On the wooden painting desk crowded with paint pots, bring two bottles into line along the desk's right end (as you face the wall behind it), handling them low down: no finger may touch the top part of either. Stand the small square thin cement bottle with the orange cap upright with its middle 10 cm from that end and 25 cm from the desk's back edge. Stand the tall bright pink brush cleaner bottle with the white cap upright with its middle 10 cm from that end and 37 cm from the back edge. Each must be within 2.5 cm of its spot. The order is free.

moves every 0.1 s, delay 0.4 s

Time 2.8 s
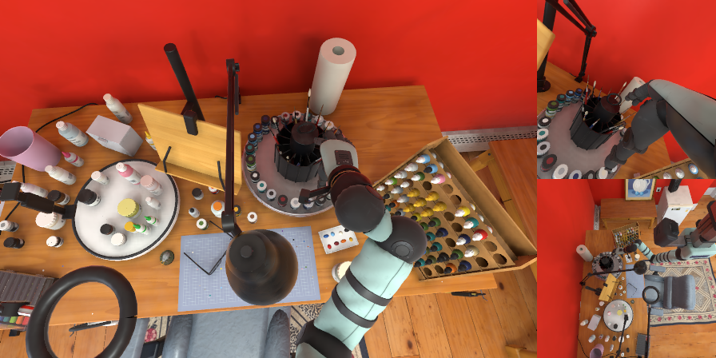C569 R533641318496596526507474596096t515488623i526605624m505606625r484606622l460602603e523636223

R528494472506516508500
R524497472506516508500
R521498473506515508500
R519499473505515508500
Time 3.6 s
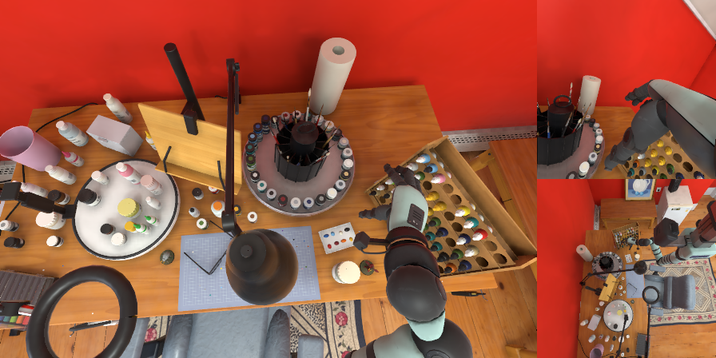C569 R558634297491586551552461576096t515488623i526605624m505606625r484606622l460602603e519643201

R516499474506516508500
R515499475506516508500
R516499476506516508500
R517499475506516507500
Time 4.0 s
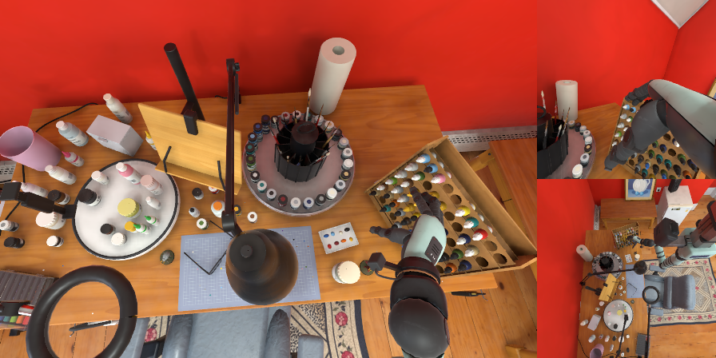C569 R567633284494579561575463556096t515488623i526605624m505606625r484606622l460602603e510645193

R517500474506515507500
R517500473506515508500
R518500473506516508500
R517501472505516507500
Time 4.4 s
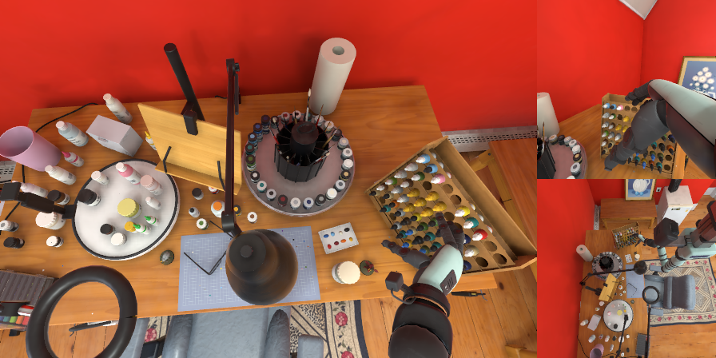C569 R574632273500572569590469532096t515488623i526605624m505606625r484606622l460602603e500645188

R517502472505516507500
R517501472506516507500
R517502472506516508500
R516502473505516507500
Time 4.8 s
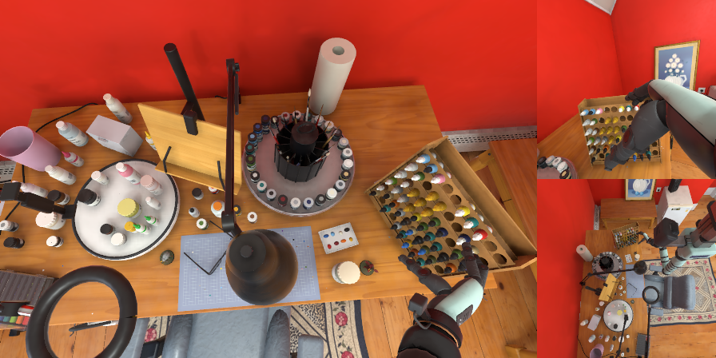C569 R582632261509566575597479508096t515488623i526605624m505606625r484606622l460602603e493645185

R516502475505514506500
R513503478505512505500
R512502481504510504500
R506502488502507503500
